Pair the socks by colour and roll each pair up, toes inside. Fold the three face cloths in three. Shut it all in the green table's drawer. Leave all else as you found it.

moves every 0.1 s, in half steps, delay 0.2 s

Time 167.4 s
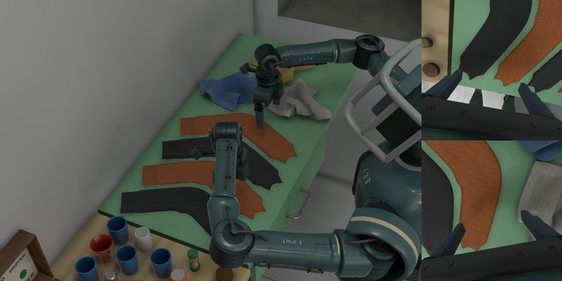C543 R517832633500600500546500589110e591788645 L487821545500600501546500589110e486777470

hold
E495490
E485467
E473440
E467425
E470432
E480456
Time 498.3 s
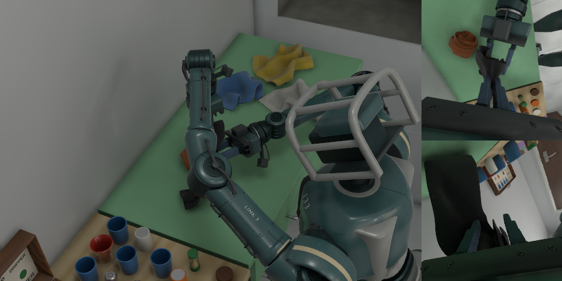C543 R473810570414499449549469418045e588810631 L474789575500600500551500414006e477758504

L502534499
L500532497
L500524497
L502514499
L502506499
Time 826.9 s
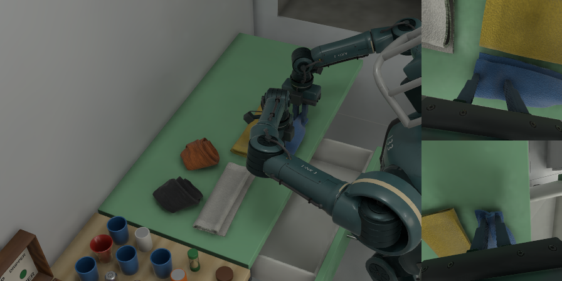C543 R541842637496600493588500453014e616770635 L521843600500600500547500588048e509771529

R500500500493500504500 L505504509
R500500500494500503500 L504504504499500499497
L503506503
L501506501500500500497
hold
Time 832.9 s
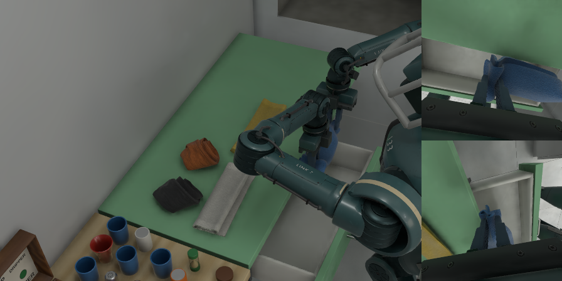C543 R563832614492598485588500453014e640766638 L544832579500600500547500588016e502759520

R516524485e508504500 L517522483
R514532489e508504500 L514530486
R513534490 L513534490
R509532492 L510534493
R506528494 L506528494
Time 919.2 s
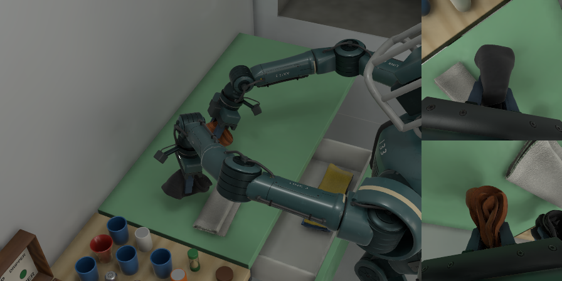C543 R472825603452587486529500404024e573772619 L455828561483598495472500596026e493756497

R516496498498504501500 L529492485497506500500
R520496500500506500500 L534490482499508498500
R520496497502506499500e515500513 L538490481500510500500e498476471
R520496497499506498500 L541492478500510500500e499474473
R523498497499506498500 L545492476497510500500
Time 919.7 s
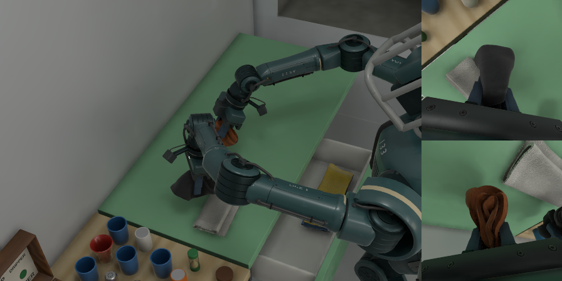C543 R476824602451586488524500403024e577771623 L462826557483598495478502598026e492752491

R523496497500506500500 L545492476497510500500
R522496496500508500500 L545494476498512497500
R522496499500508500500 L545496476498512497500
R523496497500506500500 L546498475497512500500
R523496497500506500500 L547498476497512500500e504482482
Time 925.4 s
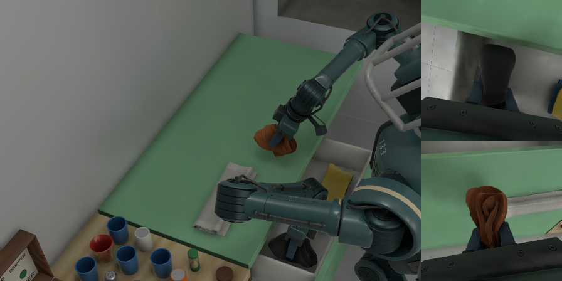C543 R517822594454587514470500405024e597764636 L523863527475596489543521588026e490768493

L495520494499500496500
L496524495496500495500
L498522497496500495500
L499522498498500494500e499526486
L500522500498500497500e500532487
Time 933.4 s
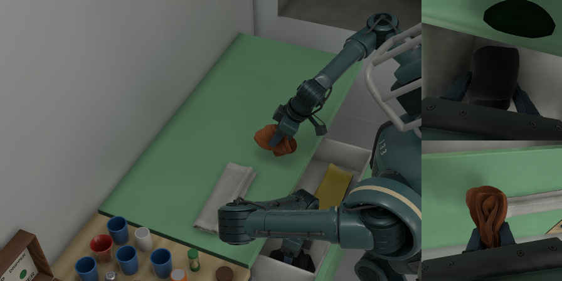C543 R517822594454587514470500405024e597765636 L522876527482597484544522587079e490783489

L502498506
L502500506
L502500503
L501500502
hold
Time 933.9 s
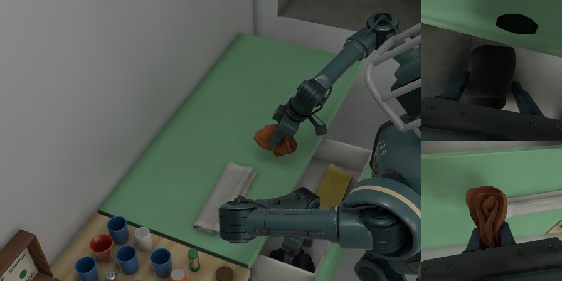C543 R517822594454587514469500405024e597765636 L523876529482597484544522587082e491783490

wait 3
L500496500
L501494502
L502488503
L504482505
L504476505
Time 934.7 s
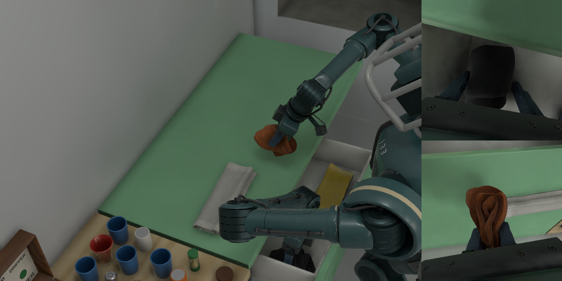C543 R517822594454587514470500405024e597765636 L524875529482597484544522587082e491783491

L504472505
L505470504
L504470502
L504468502502500499500
L504470502
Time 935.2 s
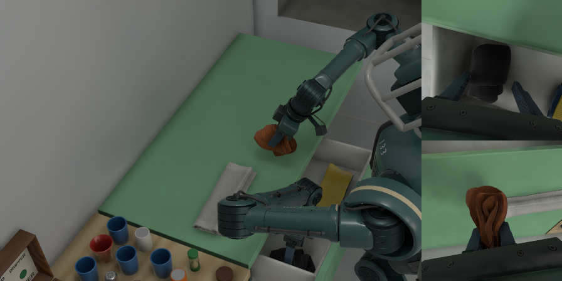C543 R517822594454587514470500405024e597765636 L525868530482597484544522587082e490779491

L502472503503500498500e496474495
L502470503505500496500e497474492
Re499492498 L503470500503502498500e497480490
L503470500503502498500e497486487
L502470503504500499500e496482488
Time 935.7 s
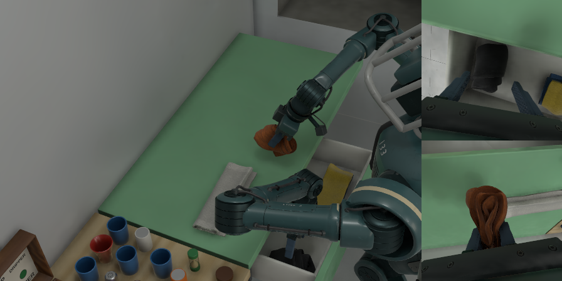C543 R517822594454588514469500405024e597765636 L526860531484598487544519588082e489773489

L502472503504500499500
L503474500503500498500
L502478499503500498500
L500486500
L500492500
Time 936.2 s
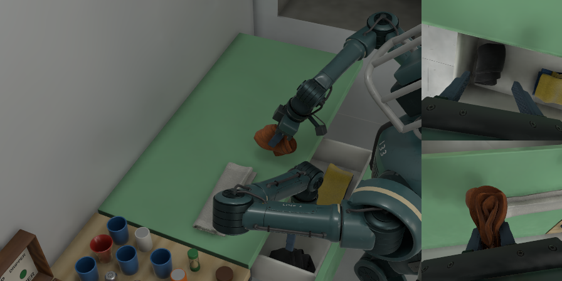C543 R517822594454587514470500405024e597764636 L527852531485599491545515588082e488769485

hold
hold
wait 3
R502500499 L500498500500500500460
R504500495500502500500 L500496500502500499460
R506500491 L500494500502500499460
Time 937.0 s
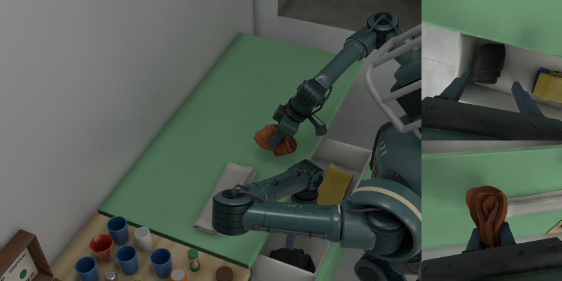C543 R517822594454587514469500405024e597764636 L527850531486599491545514588082e488768484

R506500485500502500500 L499492498500500500460
R510502480497504500500 L498490497500500500460
R512502476 L496488495502500499464
R514502469497504500500 L496484495
R516504465497506500500 L495480496503500500500
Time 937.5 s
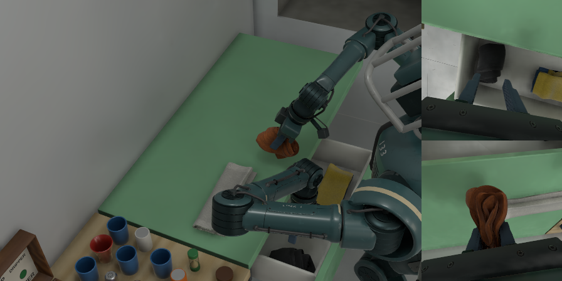C543 R519822590454588515468499405024e596764636 L526848530486599492545513588041e488766483

R518506461497506500500 L494480495504500499500
R518506458496506501500 L493480490
R518508458496506501500 L493478490502500499500
R517508459496506501500 L494478492503500498500
R516510458496506501500 L493480490
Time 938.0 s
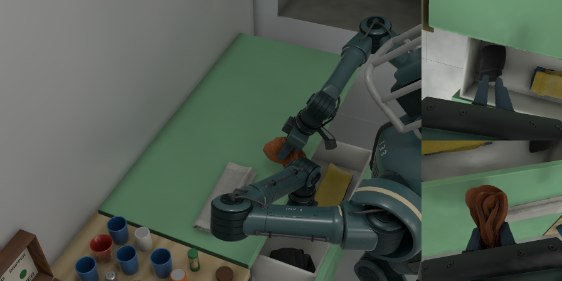C543 R523823580455588514463496407024e591765634 L525843529487599495545511588014e487763477

R517510457 L493482490502500499500
R517512457497502500500e473504485 L493482490502500499500
R519514455496500501500e475506481 L491482489503502498500
R519518453496500501500 L491484489
R519522453496500501500 L491486489502500499500
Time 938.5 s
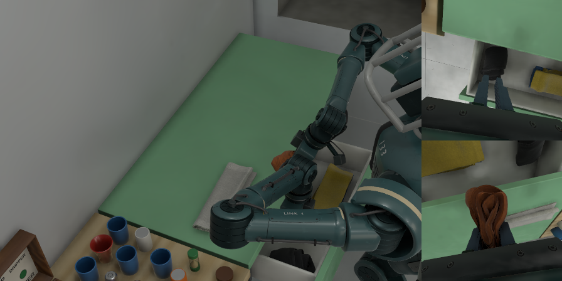C543 R528826569455588513459493409024e584768629 L523838526489599497546508589014e487760470

R517522457496500501500 L490484490503500500500
R516524458496500501500 L491484489503500500500
R511524461496500501500 L491484489503500500500
R506526468496500501500 L489486489
R502530476496498501500 L487486487503500500500
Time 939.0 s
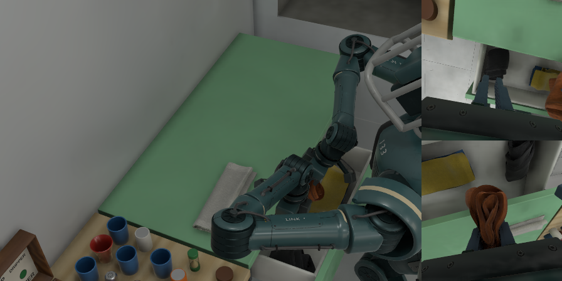C543 R533832556454588509460488409024e577773623 L520833523489599500547505588014e488758462

R497532480496498501500 L487486487
R495538484496500501500e494524489 L489488486503500500500
R495542486496498501500e497522492 L488488484
R496546488496498501500e500526493 L486488485501500502500
R494548489496498501500 L486488485501500502500
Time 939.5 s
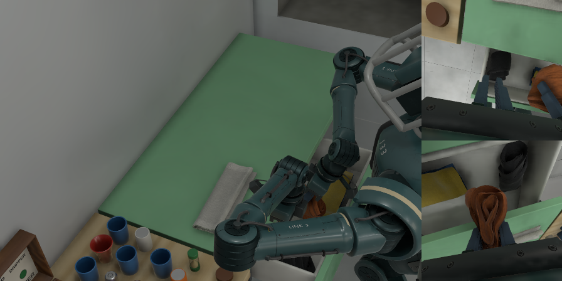C543 R533840550453588506460485410024e574780619 L517829520489599503547503588014e490757454

R496548491 L485488484503500500500
R497546492498498501500 L487490483503500500500
R495542494 L486490485
R495538496 L487492487501500502500
R494532499 L489494489
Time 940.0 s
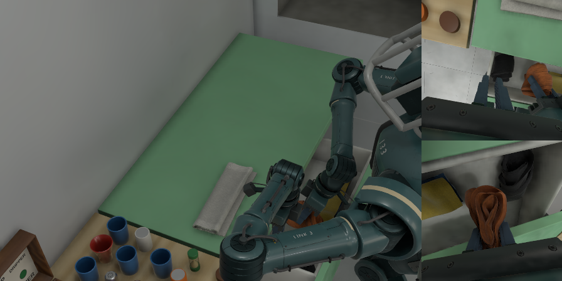C543 R531853547452588502462482409024e574788617 L513826515488599505547501588014e492757444

R496528501 L490494487503500500500
R497524500e499508496 L493494490
R497518500 L494496492
R497510500
R498506501 L496500498
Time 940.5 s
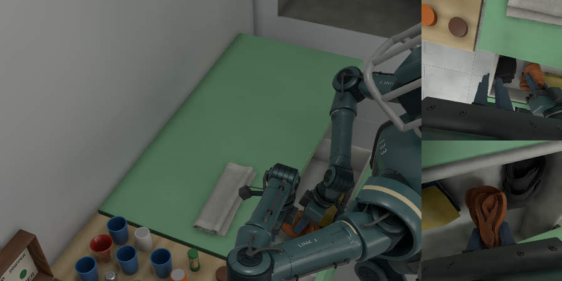C543 R530862546452588502463481409024e574793615 L511824512488599506547500588014e495758438

hold
hold
R500500500
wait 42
R499504498
R498508497
R496514498
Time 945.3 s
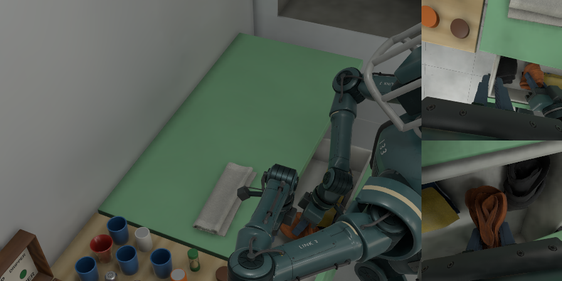C543 R530864546452588502463481409024e574794615 L510824511488599506547500588014e495758437

R496518498
R496520498
R497522500
R498522501
R498522504
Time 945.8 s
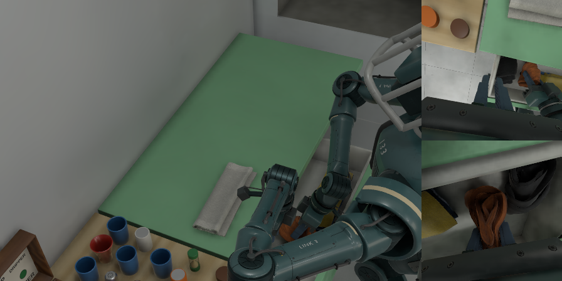C543 R529868546452588502462481409024e574796614 L510824511488599506547500588014e495758437

R499520506
R502520506e502504499
R502516503
R500510503
hold
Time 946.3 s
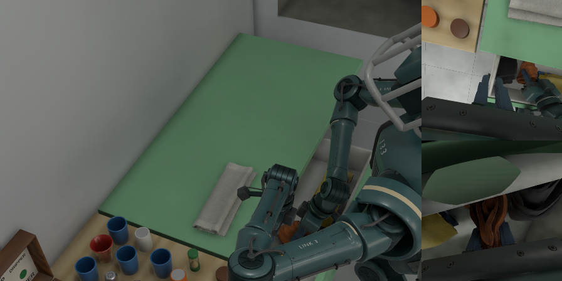C543 R528874547452588502462481409024e575799613 L510824511488599506547500588014e495758437

R501502502
hold
hold
R500502500500500500534
hold
R501500502
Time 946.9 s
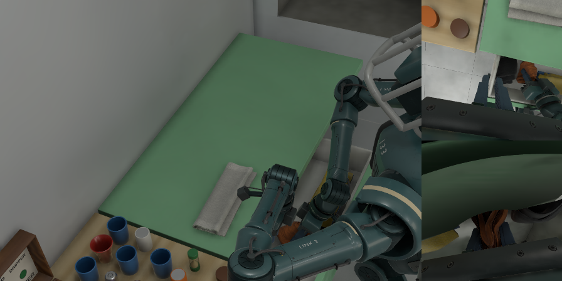C543 R528875547452588502463481409024e576799613 L510824511488599506547500588014e495758437

hold
hold
hold
hold
R500500503
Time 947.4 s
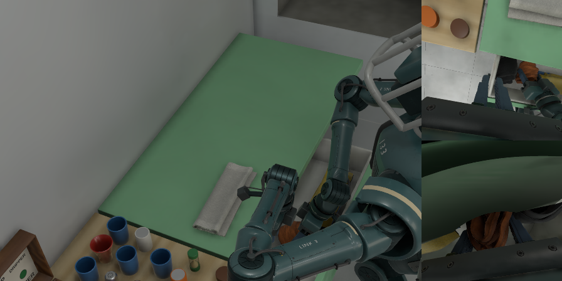C543 R529875547452588502463481409058e576800613 L510824511488599506547500588014e495758437

hold
R502500503
R502500503
hold
R501500502
hold
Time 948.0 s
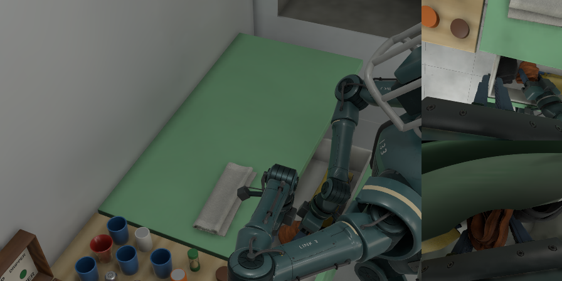C543 R529875548452588502463481409058e576799614 L510824511488599506547500588014e495758437

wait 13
R500500503500500500514
R501500504
R504498505
R504498505
hold
hold
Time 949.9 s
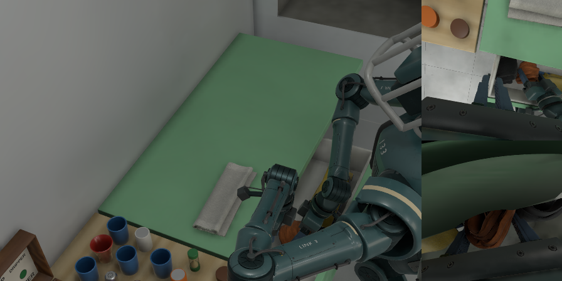C543 R530875549452588502463481409072e577799615 L510824511488599506547500588014e495758437

hold
R500500500
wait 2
R500498500
R501494502
R501486502
R502480503
R505476504
R504472505
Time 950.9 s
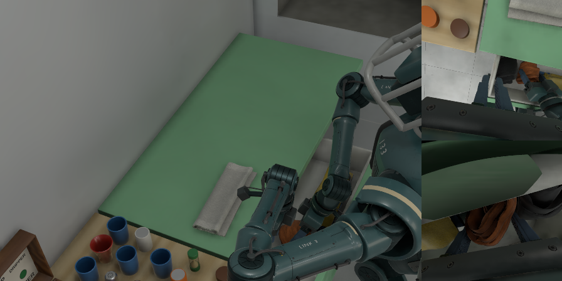C543 R530873550452588502463481409072e577798616 L510824511488599506547500588014e495758437

R502470503e496478508
R505470504
R506472505500502497500
R506472505502502496500
R504470505502502496500
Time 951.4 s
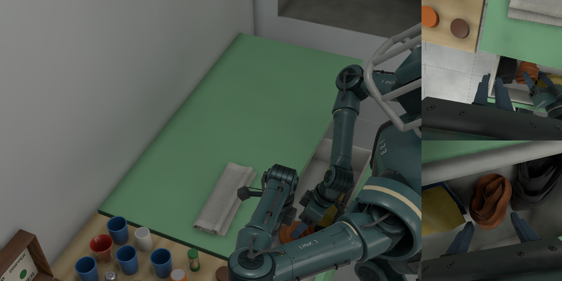C543 R531866551452588502463481409072e577794618 L510824511488599506547500588014e495758437

R505470504502502496500
R506472505
R506472505503502498500
R506472505502502496500e494476502
R505470504502502496500
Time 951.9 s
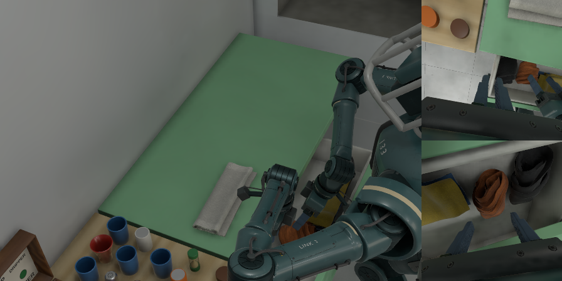C543 R533857552455589504461484410072e577789620 L510824511488599506547500588014e495758437

R504474505
R502480503502500499500
R504488502502500499500
R503492500
R500496500
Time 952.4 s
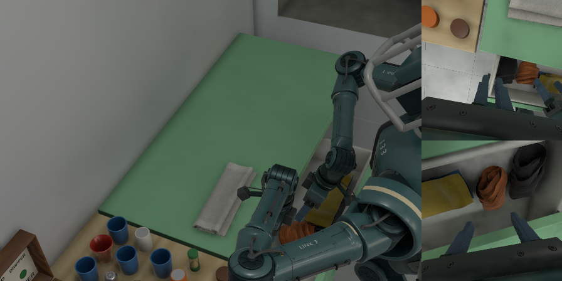C543 R534850553457590506459486410072e576784621 L510824511488599506547500588014e495758437

R498498501
hold
hold
R504500505502502499460
R506502511503502498460
R510504523505502496461
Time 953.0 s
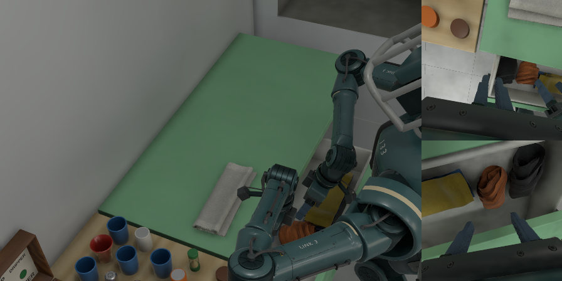C543 R534849553457590506459487410072e576783621 L510824511488599506547500588014e496758437

R514506532506504495500
R515510536510504493500
R515514536510504493500e506492505
R514518535508506494500
R512520531506504495500
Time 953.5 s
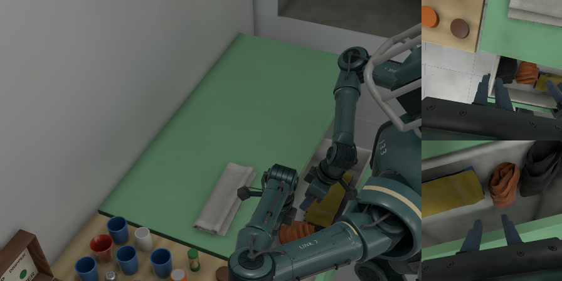C543 R537851560462591512456494410033e579782623 L510824511488599506547500588014e496758437

R508524527505502496500
R504530522
R501536522
R500540520
R498540517
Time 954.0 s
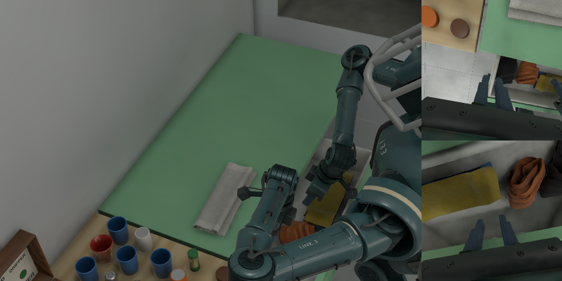C543 R540857568466592518453500412030e582783626 L510824511488599506547500588014e495758437

R497540515e506512501
R495536514
R494530509
R496522505
R497512502
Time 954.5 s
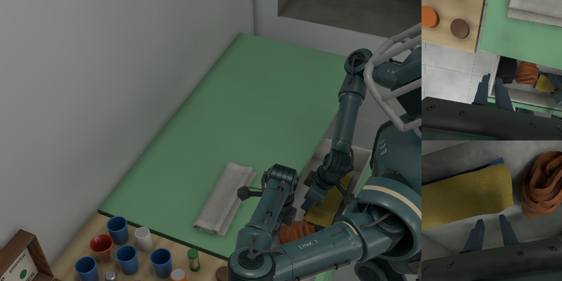C543 R539868573466592518453500412030e584787627 L510824511488599506547500588014e495758437

hold
hold
hold
R500508500
R500516500
R500518500
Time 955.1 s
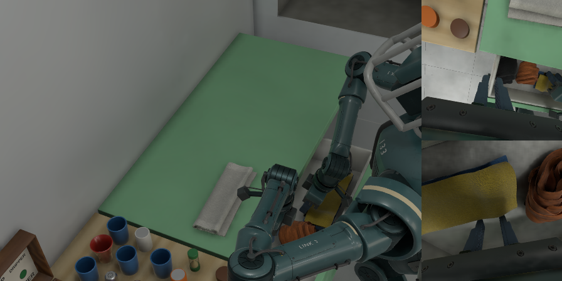C543 R539871573466592518453500412030e585789626 L510824511488599506547500588014e495758437

R498516501
R498510501
R500504500
hold
hold
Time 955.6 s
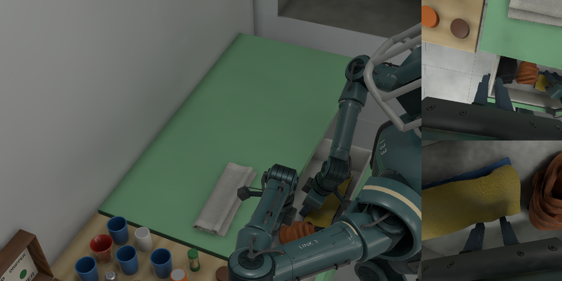C543 R538875573466592518453500412030e585792625 L510824511488599506547500588014e495758437

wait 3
R500506500
R500510500
R500512500
R500510500
R500508500
hold
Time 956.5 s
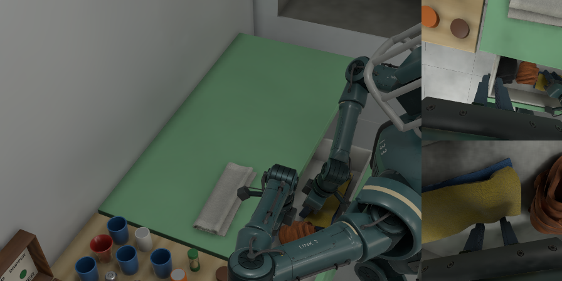C543 R538876573466592518453500412030e585793625 L510824511488599506547500588014e495758437

hold
hold
R500504500
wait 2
R499504496500500500508
R498504494
R499504496
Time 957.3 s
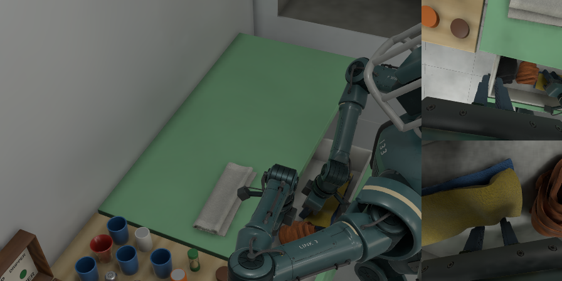C543 R538877573465592518453500412031e585793625 L510824511488599506547500588014e495758437

hold
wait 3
R498504497500500500508
R497504492
hold
hold
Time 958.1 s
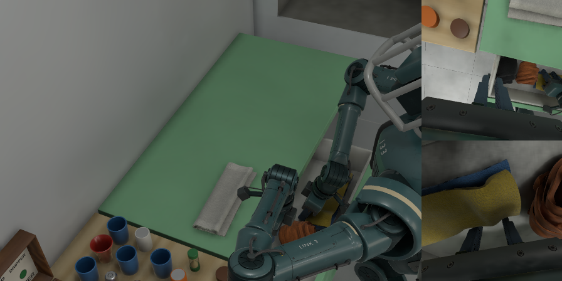C543 R538877572465592519453500412042e584794624 L510824511488599506547500588014e495758437

hold
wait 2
R503484500e498482507
R506466501
R504458502
R504458502
